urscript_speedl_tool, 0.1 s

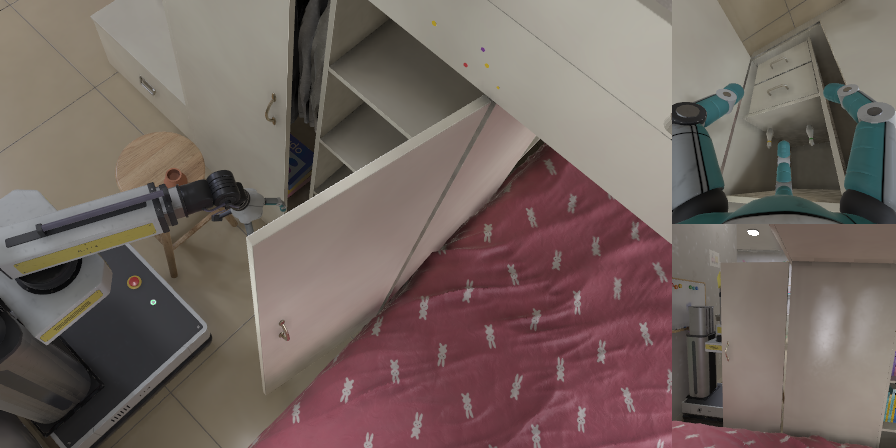R -60 1633 729, 38 92 13, 16 -20 97, 99, tips 0 -58 146, 50 28 147, -50 28 147. Camera 2356, 8 91 40, 100 -9 0

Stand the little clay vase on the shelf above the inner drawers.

speedl(in_tool([0.025, 0.063, -0.001, 0.08, -0.10, 0.20]), a=5)
rq_move(69)
set_thumb([0.000, 0.000, 0.000])
set_index([0.000, 0.000, 0.000])
set_middle([0.000, 0.000, 0.000])
